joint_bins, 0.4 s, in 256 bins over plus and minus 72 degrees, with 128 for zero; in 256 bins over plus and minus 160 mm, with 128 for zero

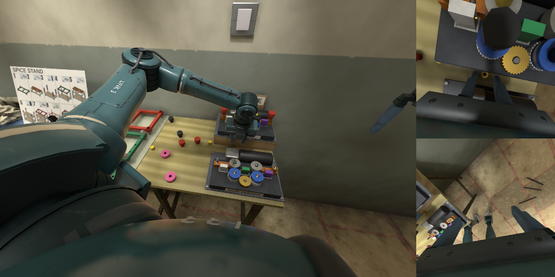R joints 105 31 -88 71 -81 104 -138, 546 -194 264, 0 0 -100, 0 -100 0, 110. L joints 100 37 -114 99 79 -70 91, 516 193 61, 24 12 -96, 43 -90 0, 35. Torso joints 348. Base. Camera 96 48 480, 59 42 -69, 58 -81 0

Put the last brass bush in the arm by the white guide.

128 128 128 128 128 128 128 255 126 128 127 128 126 130 129 81 128 128 128 128
